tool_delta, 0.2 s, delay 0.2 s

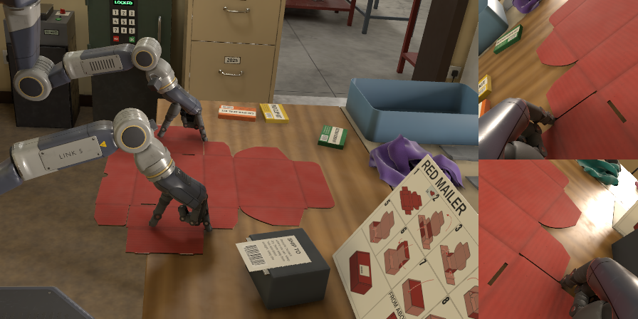R -56 660 899, -7 100 -1, 99 7 8, 69, tips 15 -12 123, 15 101 125, 6 44 74, -10 40 67, -21 39 60. L -90 661 1294, -7 100 -1, -99 -7 -8, 72, tips 15 12 123, 16 -106 124, 6 -44 74, -10 -40 66, -21 -39 60. Base. Camera 675, 4 49 87, 100 -9 0

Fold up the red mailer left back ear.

R502498502502500498503t500500500i502506499m500500500r500500500l500500501 L499509502498499498497t500500500i500505501m500500500r500500500l500500500 B500500500
